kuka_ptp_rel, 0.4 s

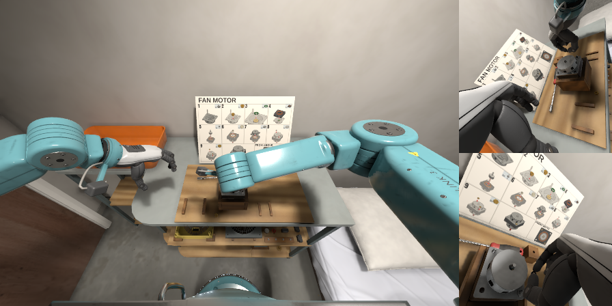R joints 86 14 -98 116 48 -110 129, 416 -47 136, 0 0 -100, 87 -50 0, 1, tips 18 35 106, 18 57 108, 7 44 67. L joints 58 69 -52 136 68 -66 23, 398 207 201, -1 0 -100, -77 64 0, 75, tips 15 -2 124, 24 -92 126, 6 -92 125. Torso joints 320. Base. Head 0 47. Camera 144 0 575, 68 0 -73, 0 -100 0

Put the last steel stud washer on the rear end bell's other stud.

R: PTP_REL {A1 2.33, A2 -12.76, A3 -1.31, A4 -21.44, A5 5.43, A6 3.78, A7 1.54}
R: GRIP(0.0)
R: SET_middle({middle_x 0.0, middle_y -0.1, middle_z -1.2})
L: PTP_REL {A1 0.20, A2 -0.06, A3 0.09, A4 0.06, A5 0.15, A6 -0.22, A7 0.07}
L: GRIP(74.6)
SET_torso({t1 -1.1})
